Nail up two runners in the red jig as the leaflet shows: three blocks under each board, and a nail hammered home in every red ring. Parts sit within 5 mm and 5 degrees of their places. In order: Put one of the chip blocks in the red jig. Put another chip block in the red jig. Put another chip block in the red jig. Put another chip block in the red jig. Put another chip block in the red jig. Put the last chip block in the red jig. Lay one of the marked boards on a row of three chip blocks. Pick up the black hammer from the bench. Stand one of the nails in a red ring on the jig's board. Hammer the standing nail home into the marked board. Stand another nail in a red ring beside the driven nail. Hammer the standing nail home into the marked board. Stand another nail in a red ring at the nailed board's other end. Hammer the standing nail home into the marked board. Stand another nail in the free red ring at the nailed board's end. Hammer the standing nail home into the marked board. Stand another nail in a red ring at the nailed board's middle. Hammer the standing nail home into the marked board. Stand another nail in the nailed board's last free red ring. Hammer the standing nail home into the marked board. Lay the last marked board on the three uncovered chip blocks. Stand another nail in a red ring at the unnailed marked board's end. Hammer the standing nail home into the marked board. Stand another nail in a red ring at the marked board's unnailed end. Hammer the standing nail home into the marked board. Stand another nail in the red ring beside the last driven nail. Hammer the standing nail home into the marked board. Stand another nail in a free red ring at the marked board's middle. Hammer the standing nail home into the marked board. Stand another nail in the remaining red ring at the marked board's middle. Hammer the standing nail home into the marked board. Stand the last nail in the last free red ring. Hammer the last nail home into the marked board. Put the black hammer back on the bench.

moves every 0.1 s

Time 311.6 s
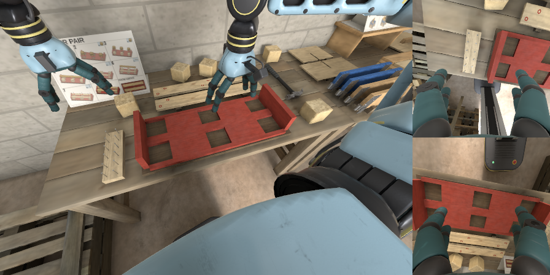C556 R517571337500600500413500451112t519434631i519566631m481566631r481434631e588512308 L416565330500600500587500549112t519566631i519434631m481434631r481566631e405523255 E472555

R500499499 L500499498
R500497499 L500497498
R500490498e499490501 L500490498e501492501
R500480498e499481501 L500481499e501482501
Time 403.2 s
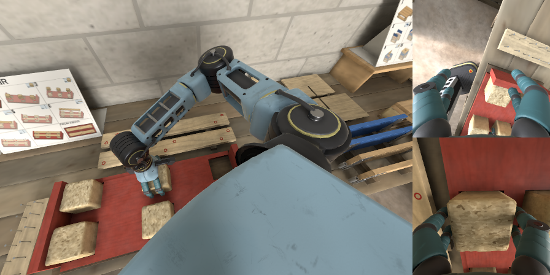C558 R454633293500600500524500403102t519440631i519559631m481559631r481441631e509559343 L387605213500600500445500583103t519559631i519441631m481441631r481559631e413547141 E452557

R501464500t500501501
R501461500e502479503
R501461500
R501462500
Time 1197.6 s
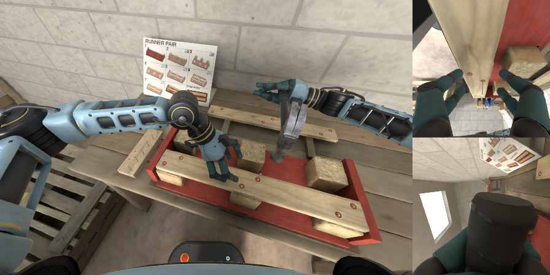C551 R546574366407498536497600500000t519525626i519536641m481514640r481488640e617554276 L518596304556582484528499596060t519538631i519461631m481462631r481538631e413554298 E500550

R497554507514502493500i500452491e489524513
R502455493485500505500i500449489m500497499e510480490
R505384482465498514500i500446488r500501500e520453475 Le500502500
R502430487481499508500i500444486e511471488
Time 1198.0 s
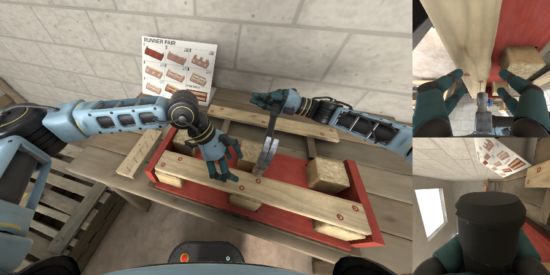C551 R546573365407498537496600496000t519524626i519534641m481517640r481488640e617553273 L518596303555582484528500596060t519538631i519461631m481462631r481538631e412554296 E500550

R496538503512501495500i500455491m500496500e489518515
R494602513528502487500i500457492m500496500e478544528
R496582511523502490500i500453491m500497500e482537522
R500493499497501501500i500450490m500499500e502497499
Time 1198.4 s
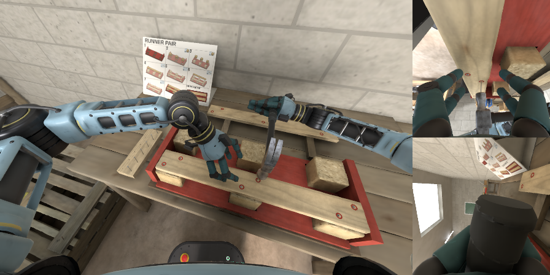C551 R545589367407497537502599513000t519525626i519536641m481512640r481487640e613561278 L518596304555582484528500596060t519538631i519461631m481462631r481538631e413555296 E500550

R504403486470498511500i500446488m500499500e518459479 Le499501500
R504398484471498512500i500445487r500501500e517460479
R499493497499500500500i500442485m500498500r500501500e499499501
R494586510524502489500i500457492m500493499e480537525
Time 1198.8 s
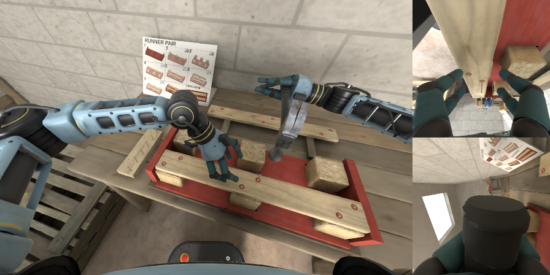C551 R547567365407497536494599492000t519524627i519534641m481515641r481487640e618551274 L518595304556582484528499596060t519538631i519461631m481462631r481538631e413555298 E500550

R494597513527503488500i500454491m500495499e479541526
R498545505511502494500i500452490m500497499e491519510
R503479493487501500500i500448488e508485493
R505448487474500503500i500445487r500501500e515469484
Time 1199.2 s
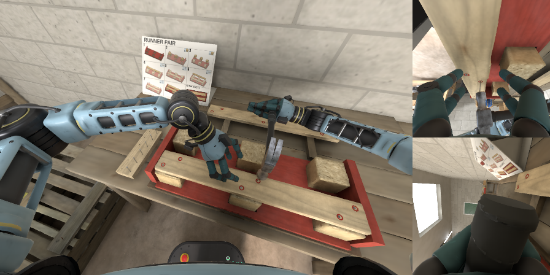C551 R546588366407499537502600507000t519524626i519535641m481510639r481487640e614559276 L518596303555582484528500596060t519538631i519461631m481462631r481538631e412554296 E500550

R504454489i500443485r500501500e511473489
Ri500441483m500498500
Ri500440482m500492499
hold
